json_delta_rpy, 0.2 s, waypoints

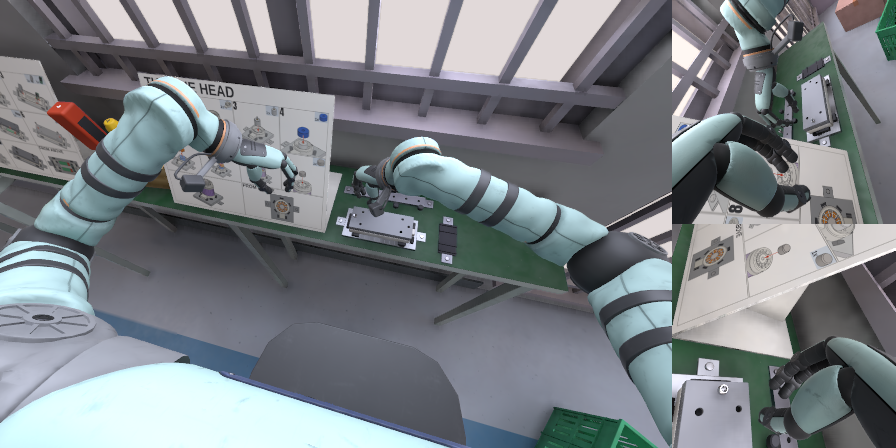R 482 51 847, -1 0 -100, 66 75 -1, 18, tips 12 23 104, 20 53 105, 6 54 105. L 401 215 943, 0 -1 -100, -50 86 -1, 23, tips 13 -22 104, 20 -57 105, 6 -57 105. Base. Head 14 52. Camera 143 20 1323, 47 15 -87, 24 -97 -4

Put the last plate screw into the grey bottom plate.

{"right": {"position": {"x": 44.5, "y": -15.4, "z": -3.7}, "rotation": {"roll": 0.1, "pitch": -0.4, "yaw": 7.5}, "grip": 0.21, "thumb": {"thumb_x": 0.3, "thumb_y": 0.9, "thumb_z": 0.0}, "index": {"index_x": 0.0, "index_y": 0.1, "index_z": 0.0}, "middle": {"middle_x": 0.0, "middle_y": 0.1, "middle_z": 0.0}}, "left": {"position": {"x": 0.3, "y": -0.1, "z": -0.2}, "middle": {"middle_x": 0.0, "middle_y": -0.8, "middle_z": 0.1}}}
